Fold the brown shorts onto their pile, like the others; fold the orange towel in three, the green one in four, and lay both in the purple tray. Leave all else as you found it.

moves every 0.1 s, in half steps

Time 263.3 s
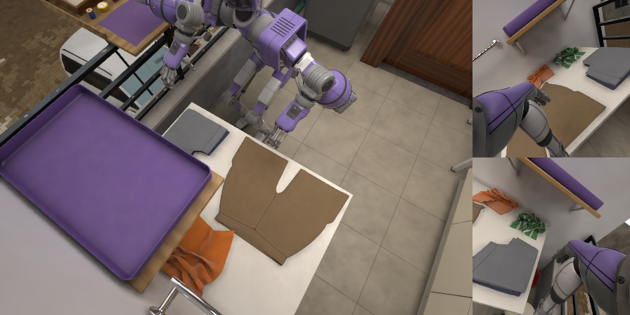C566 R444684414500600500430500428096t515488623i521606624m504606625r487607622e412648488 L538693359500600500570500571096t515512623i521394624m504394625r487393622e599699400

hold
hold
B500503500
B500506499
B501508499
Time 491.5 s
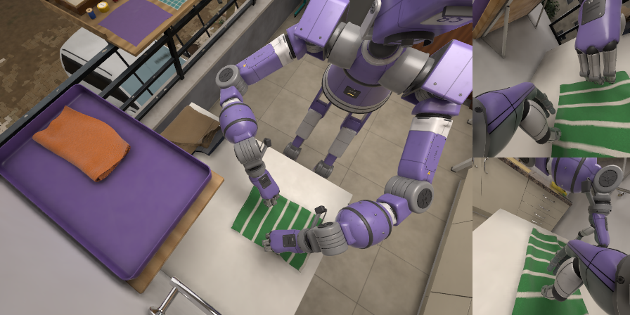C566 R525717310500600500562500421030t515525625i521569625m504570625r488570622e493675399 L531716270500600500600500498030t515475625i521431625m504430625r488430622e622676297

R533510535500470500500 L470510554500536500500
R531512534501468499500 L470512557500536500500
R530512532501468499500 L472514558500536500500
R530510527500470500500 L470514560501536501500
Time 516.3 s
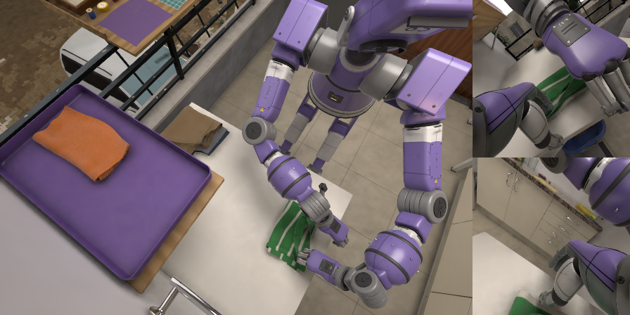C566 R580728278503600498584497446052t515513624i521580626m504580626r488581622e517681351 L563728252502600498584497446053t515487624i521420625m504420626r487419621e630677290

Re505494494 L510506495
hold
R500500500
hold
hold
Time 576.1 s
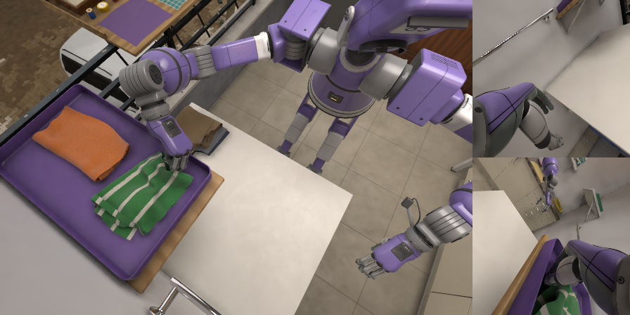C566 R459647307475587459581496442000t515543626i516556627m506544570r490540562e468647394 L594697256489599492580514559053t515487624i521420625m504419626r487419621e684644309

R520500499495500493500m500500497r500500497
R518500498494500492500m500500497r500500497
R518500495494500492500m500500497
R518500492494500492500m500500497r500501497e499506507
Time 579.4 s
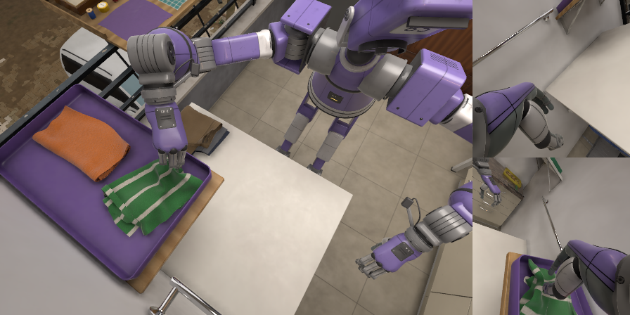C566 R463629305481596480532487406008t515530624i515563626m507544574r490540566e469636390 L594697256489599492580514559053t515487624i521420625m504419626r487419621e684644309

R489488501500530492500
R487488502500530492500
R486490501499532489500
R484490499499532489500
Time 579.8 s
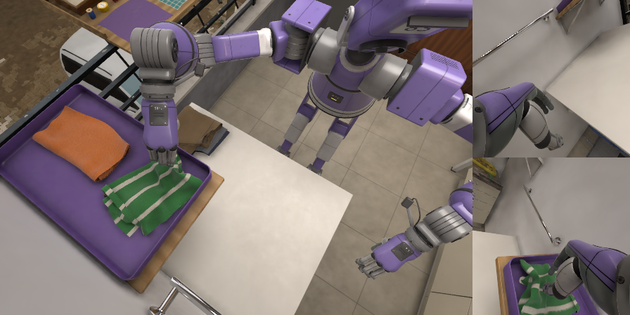C566 R460627306484597484509485402008t515530624i515563626m507544574r490540566e469633391 L594697256489599492580514559053t515487624i521420625m504419626r487419621e684644309

R483492501499532489500
R485492502498530490500
R485492502498530490500
R483490501499530489500
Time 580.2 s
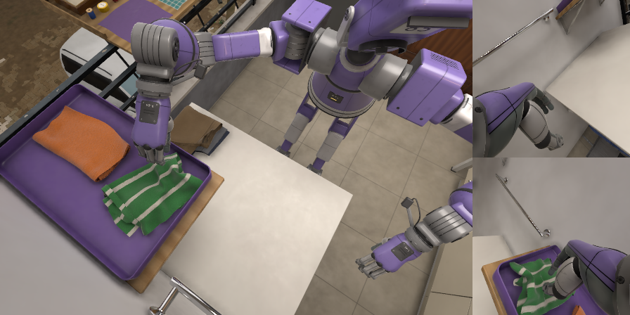C566 R457625306489598486485484402008t515530624i515563626m507544574r490540566e469632390 L594697256489599492580514559053t515487624i521420625m504419626r487419621e684644309

R484490499499530489500
R484492499498530490500
R486494501500530492500
R492494500500520494500
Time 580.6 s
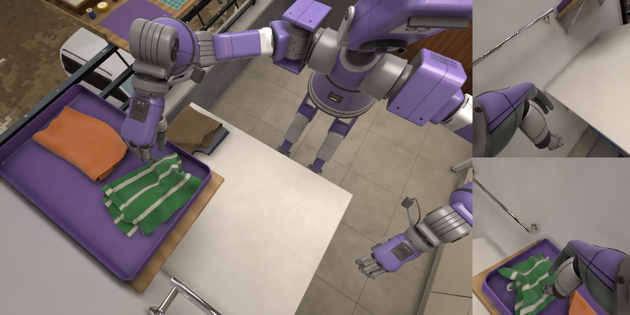C566 R454624306494599487463486408008t515530624i515563626m507544574r490540566e470630389 L594697256489599492580514559053t515487624i521420625m504420626r487419621e684644309

R497496500
hold
hold
R501502501501494501500t500495501i500505500
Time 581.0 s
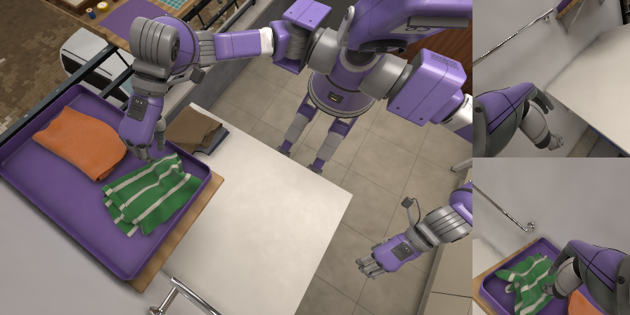C566 R453623306494599487460486409008t515530624i515563626m507544574r490540566e470629389 L594697256489599492580514559053t515487624i521420625m504420626r487419621e684644309

R503504500502490504500t500489501i500511500
R506504500502484504500t500489500i500511500
R507504501502478507500
R507504501502472510500
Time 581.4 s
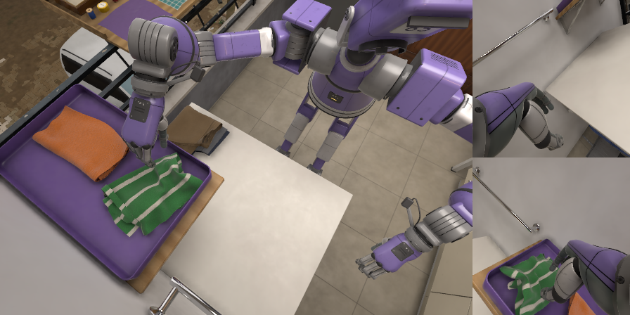C566 R454624306493599488468486406023t515520625i515573626m507544574r490540566e470630389 L594697256489599492580514559053t515487624i521420625m504419626r487419621e684644309

R510506501503468511500
R510508501503468511500
R509508502503468511500
R507508501503466511500
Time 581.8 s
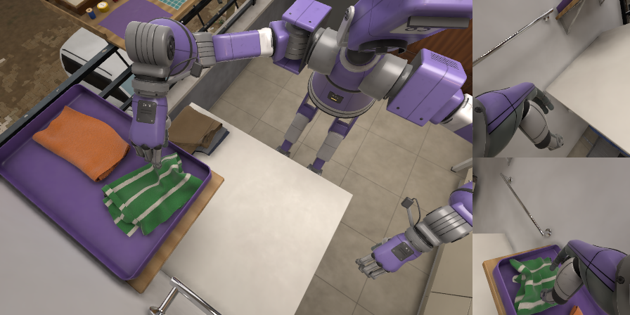C566 R456625306486598487495487401025t515519624i515575626m507544574r490540566e470631389 L594697256489599492580514559053t515487624i521420625m504419626r487419621e684644309

R507508501503466511500
R508508500503468511500
R508508500503468511500e500496500
R507510501503468511500
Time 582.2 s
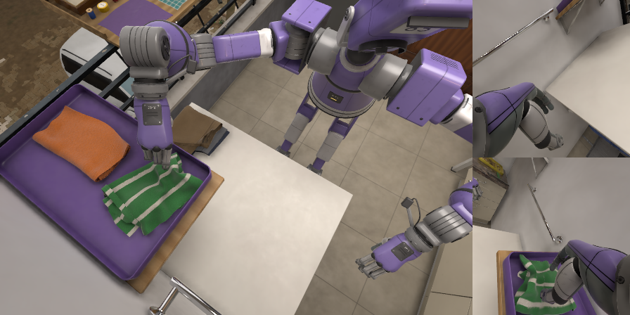C566 R458627306481597486520490403025t515519624i515575626m507544574r490540566e470632389 L594697256489599492580514559053t515487624i521420625m504419626r487419621e684644309

R506508503503468511500
R506510500501466511500
R507514498498468511500
R506516500495468512500
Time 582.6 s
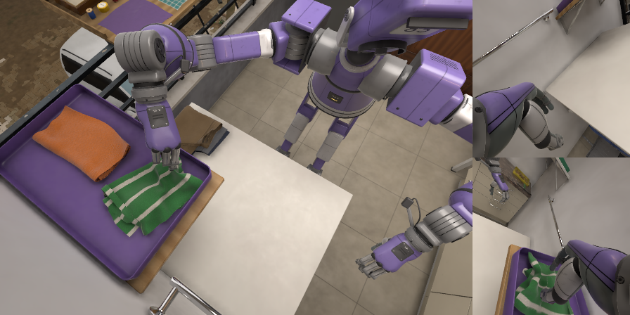C566 R459629306477595481544493410025t515519624i515575626m507544574r490540566e470633388 L594697256489599492580514559053t515487624i521420625m504420626r487419621e684644309

R507516501495468512500
R507516501495468509500
R506516500493468510500
R503518500495468512500
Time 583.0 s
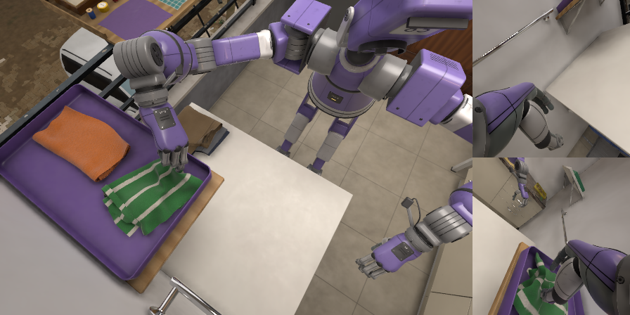C566 R460632306475592471564494424025t515519624i515575626m507544574r490540566e469636389 L594697256489599492580514559053t515487624i521420625m504420626r487419621e684644309

R504518501495468512500
R506518500496466510500
R504518501493468510500
R503518500495470509500
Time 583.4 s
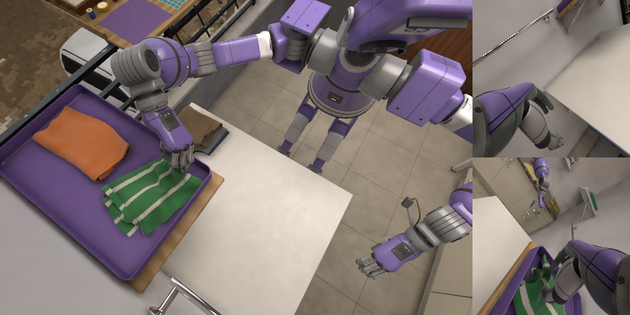C566 R461636306476589461581497441025t515519624i515575626m507544574r490540566e469639389 L594697256489599492580514559053t515487624i521420625m504420626r487419621e684644309

R501516501496474507500
R503510500497480506500
R501510499497488506500
R500516500
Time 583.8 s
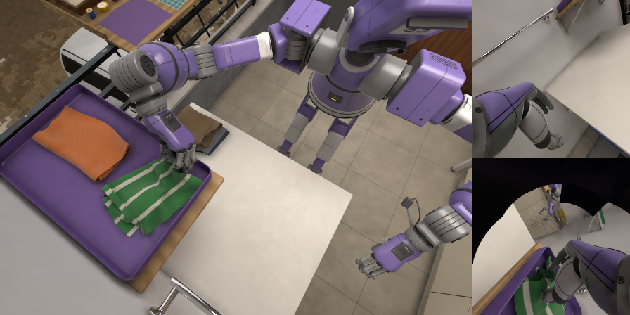C566 R462639305477587456589500454025t515519624i515575626m507544574r490540566e470640388 L594697256489599492580514559053t515487624i521420625m504419626r487419621e684644309

R500524500
R500526500
R500526500
R500522500
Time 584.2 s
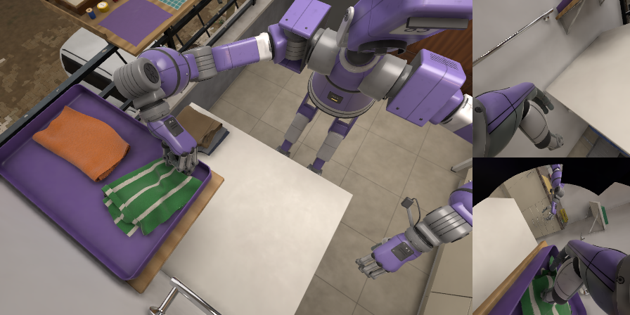C566 R462644305477587455589500455025t515519624i515575626m507544574r490540566e469644390 L594697256489599492580514559053t515487624i521420625m504420626r487419621e684644309

R500520500
R500516500e498504509
R500512500
R499510501
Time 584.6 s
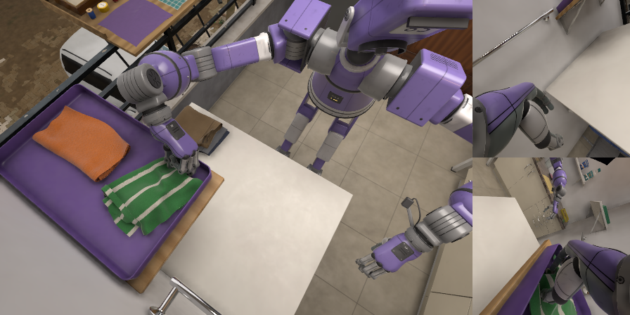C566 R462647305477587455589500455025t515519624i515575626m507544574r490540566e469645391 L594697256489599492580514559053t515487624i521420625m504420626r487419621e684644309

R500508500
R499506499
hold
Rt502499501i499501500
hold
Rt503497501i500503500
R496506499501500501500t503491500i500509499
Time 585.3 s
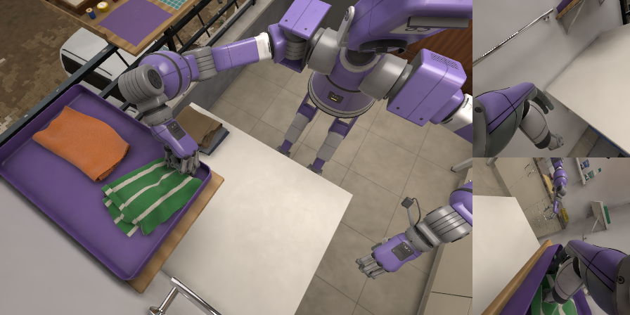C566 R462648306477586455589500455026t513519625i515576626m507544574r490540566e469646392 L594697256489599492580514559053t515487624i521420625m504420626r487419621e684644309

R493506502503500503500t504483500i500513500
R490506502t504475499i500516500
R492504503t505471497i501516500
R493504502t504476496i501516499
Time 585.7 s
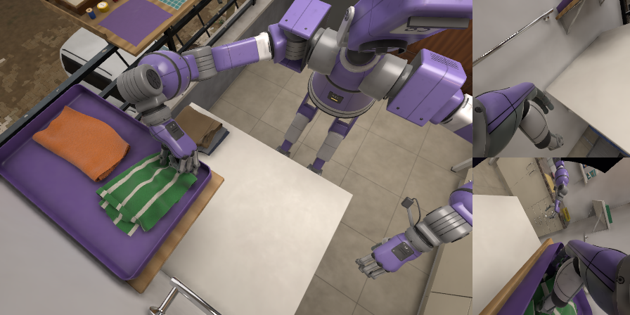C566 R460648306476586456589502455058t515496624i514593626m507544574r490540566e469645391 L594697256489599492580514559053t515487624i521420625m504420626r487419621e684644309

R493504502t504484496i502513498
R493502502500498500500t502494498i501508498
R494502503t500504502i500498501
R494500503t498519505i500487503m500500499r500500499
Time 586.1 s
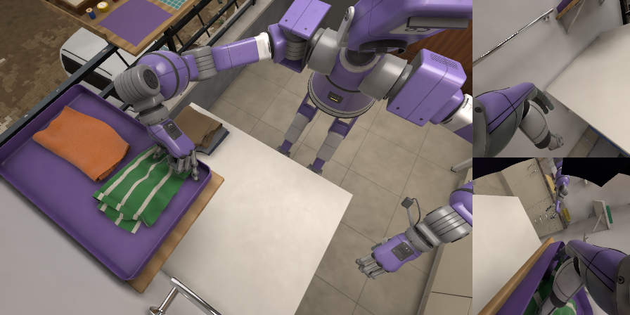C566 R459648306476587456590502456077t518482621i516605624m507544574r490540566e469645392 L594697256489599492580514559053t515487624i521420625m504420626r487419621e684644309

R492500503t498530506i500476504m500500497r500500497
R493502502500498500500t499538505i501467503
R493504502t501527502i501477501m500500497r500500497
R493506502t502512500i501489500m500500497r500500497
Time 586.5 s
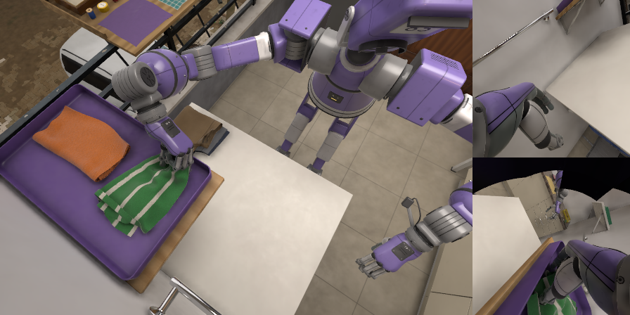C566 R458647307477586455590502456030t513516627i515579628m507543571r490540563e469644392 L594697256489599492580514559053t515487624i521420625m504419626r487419621e684644309

R492508500t502498500i501501500m500500497r500500497
R490508502t502510496i501489496m500500497r500500497
R490508502t502506496i501491496m500500497r500500497
R490508502t502503497i501494497m500500497
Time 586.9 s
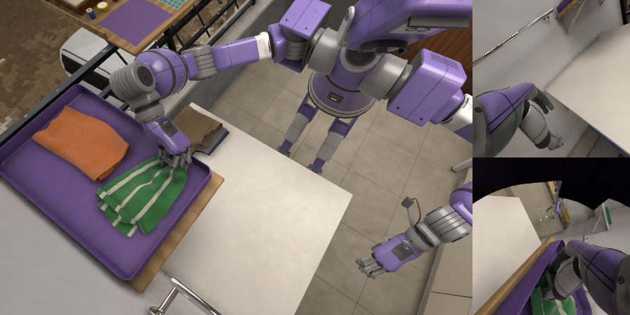C566 R457648308477586455590502456019t514523625i516570625m507544567r490540560e469644392 L594697256489599492580514559053t515487624i521420625m504420626r487419621e684644309

R493506502t501511499i500488499m500501498r500501498
Rt501509500i500490500m500501500r500502500
Ri500491500m500500502r500501501
Rt501503500i500496500m499500504r500500503
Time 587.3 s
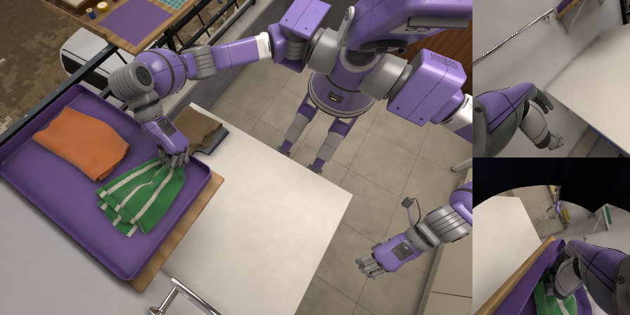C566 R456648308477586455590502456009t514530624i515566626m507543565r490542559e469644392 L594697256489599492580514559053t515487624i521420625m504419626r487419621e684644309

Rt501501500m499500505r500499503
Rt501500500r500499503
Rm500501504r500499503
Rm500501504
Ri500497499r500500502
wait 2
Rt501496501i500501501
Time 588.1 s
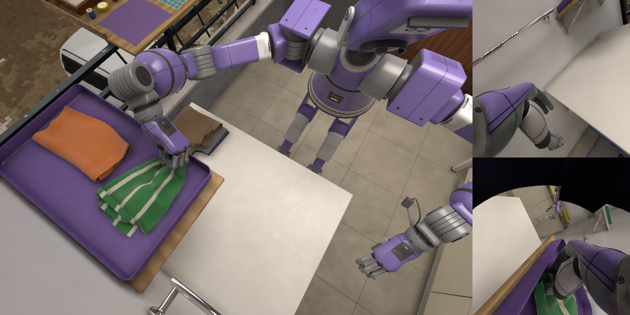C566 R456648308477586455590502456009t514530624i515566625m507543571r490541564e469644392 L594697256489599492580514559053t515487624i521420625m504419626r487419621e684644309

R499504499t501481503i499516503m500500502r500500501
R499502499t501467501i499531500r500500502
R499504499503498500500t501467499i500531499
Rt502472496i501528495m499501502
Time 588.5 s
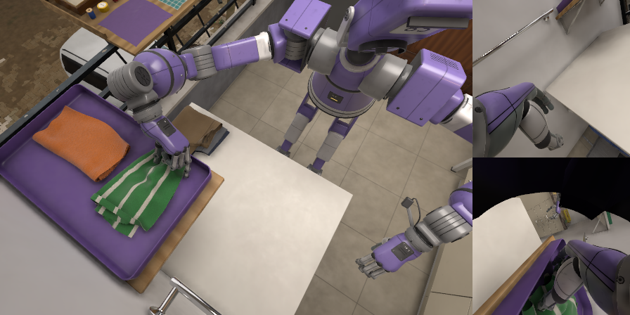C566 R456648308477587456590502457055t513499625i514596626m507543573r490541566e469644391 L594697256489599492580514559053t515487624i521420625m504419626r487419621e684644309

R499502499500500500500t503481496i501513497
Rt503487496i501503499
Ri500498501
Rt501501500
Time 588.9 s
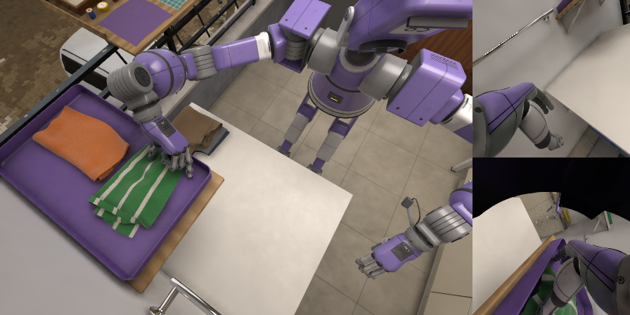C566 R456648308477587456590502457074t516484621i515603625m506544574r490541566e469644391 L594697256489599492580514559053t515487624i521420625m504420626r487419621e684644309

Rt499507502
Rt499508503
Rt499506502
Rt500505502
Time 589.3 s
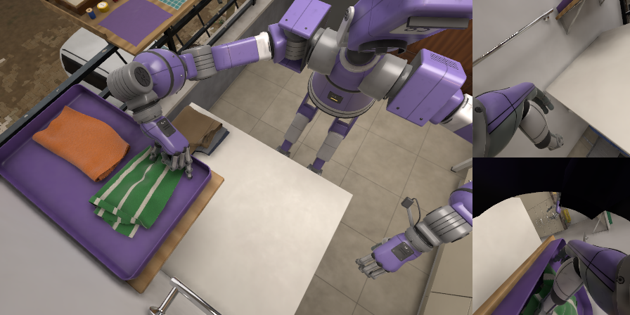C566 R456648308477587456590502457068t515490624i515601625m506544574r490541566e469644391 L594697256489599492580514559053t515487624i521420625m504419626r487419621e684644309

Rt500504501
hold
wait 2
R500496500t501505500i500495500
R501488501t501510500i500490500
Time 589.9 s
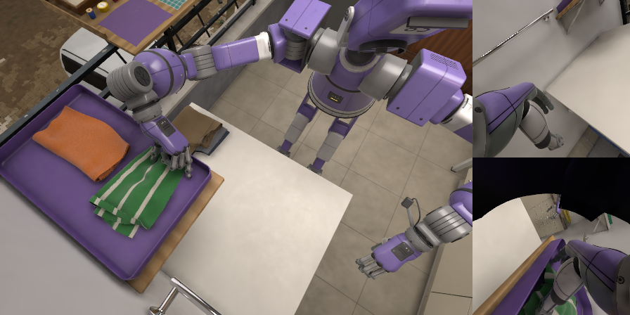C566 R456647308477587456590502457060t515496625i515598626m506544574r490541566e469644391 L594697256489599492580514559053t515487624i521420625m504420626r487419621e684644309

R501478501t500512500i500488500
R501472501500502500500t500511500i500488500
R501464501503510497500t500512500i500488500
R501460501505520494500t500512500i500488500
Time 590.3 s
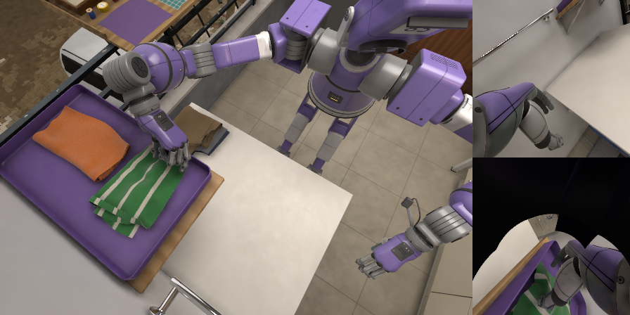C566 R456641308476588458588501452038t515510625i515582625m506544574r490541566e469641390 L594697256489599492580514559053t515487624i521420625m504419626r487419621e684644309

R501458501507526493500t500507500i500494500m500499499r500500499
R500460500508530491500t500499500i500499500m500499500r500499500
R499464499507532490500t500502500i500499500
R499472499505532488500t500507499i500491499m500500499r500500499
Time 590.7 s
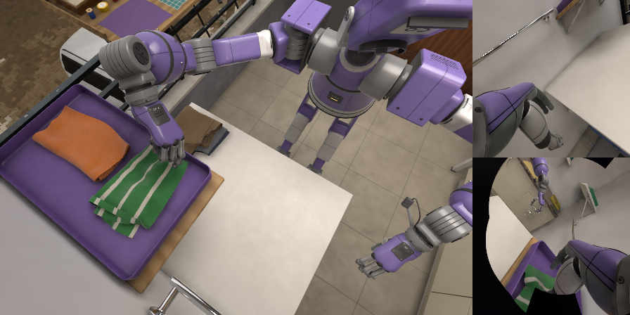C566 R456633309474591468576499434031t515514625i515578625m506543574r490540566e470635388 L594697256489599492580514559053t515487624i521420625m504419626r487419621e684644309

R499480499504534487500t500501500i500498500m500501500r500501500
R499484499502534489500t500503500i500497500
R496486499502534489500t500498500i500504500m500500501r500500501e498488509
R496484499504534487500i500502500
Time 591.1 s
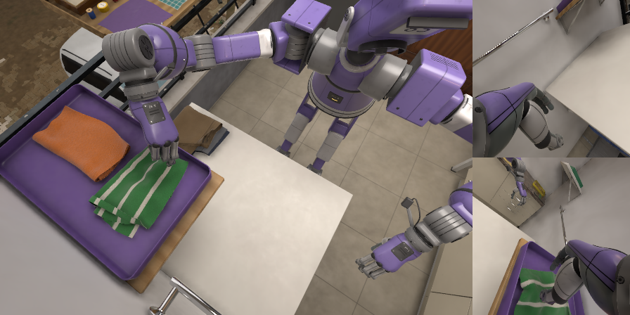C566 R455630309476594477556494418027t515517624i515576625m506544574r490541566e470633389 L594697256489599492580514559053t515487624i521420625m504420626r487419621e684644309

R497484497504536487500t500499500
R497486497502534489500
R496486496501534487500
R494486497502534486500
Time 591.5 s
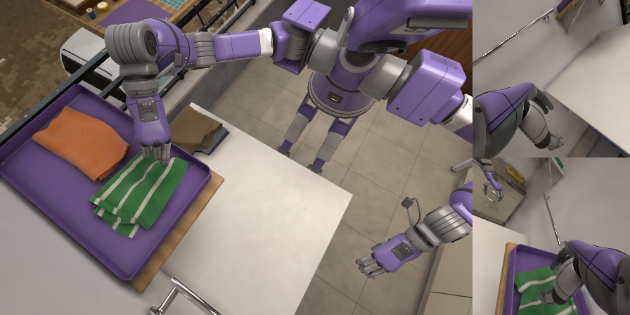C566 R455627309480597484533491406028t515517624i515577625m506543574r490540566e470631389 L594697256489599492580514559053t515487624i521420625m504419626r487419621e684644309

R496490499501534487500
R496490499499536489500
R496492499497536489500
R496492496495534490500
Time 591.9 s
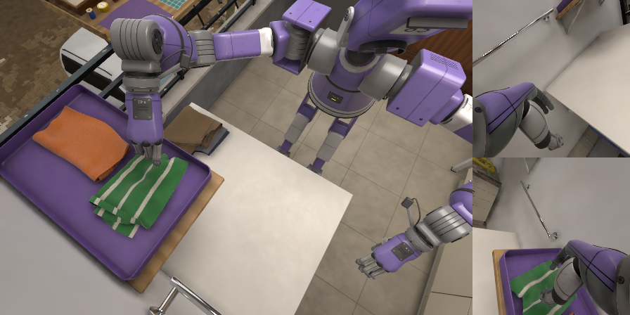C566 R454625308485598488507489401028t515517624i515577625m506543574r490540566e470630389 L594697256489599492580514559053t515487624i521420625m504419626r487419621e684644309

R496494496495536487500
R496494496497534489500
R494494497497534489500
R494494497495534490500
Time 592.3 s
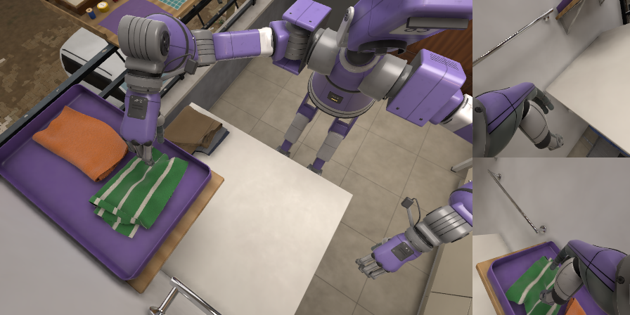C566 R453623308491599488480487403028t515517624i515577625m506543574r490540566e470629390 L594697256489599492580514559053t515487624i521420625m504420626r487419621e684644309

R494496497495532490500
R494496497497528492500e500490503
R497496497498520493500
R499496499498514496500
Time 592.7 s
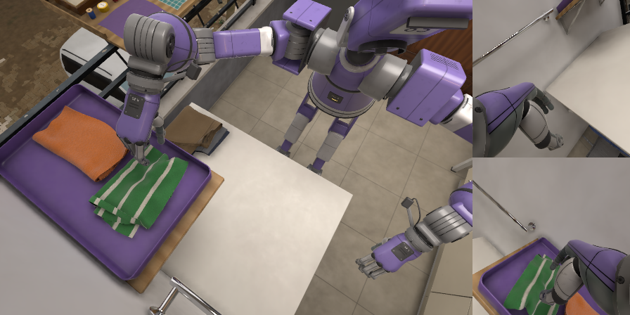C566 R452622307494599487462486409028t515517624i515577625m506543574r490540566e470628390 L594697256489599492580514559053t515487624i521420625m504420626r487419621e684644309

hold
R500500500500502500500
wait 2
Rt500499500i500502500
Rt500493501i501508501m500499509r500499505
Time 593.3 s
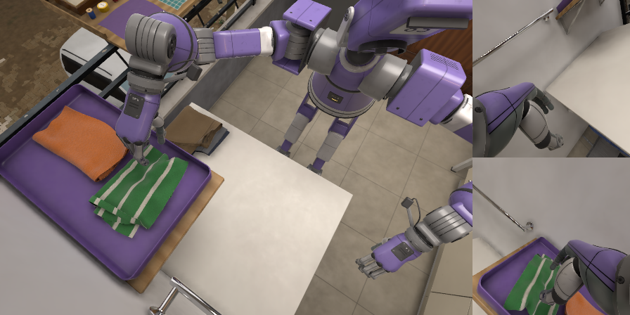C566 R452622307494599487460486409029t515516624i515578625m506543575r490540566e470628390 L594697256489599492580514559053t515487624i521420625m504420626r487419621e684644309

Rt500483501i503519501m499513533r499500524
Rt500477500i505521500m498542548r497526550
Rt500480498i505520498m498556540r497554550
Rt500486497m499545518r498565530
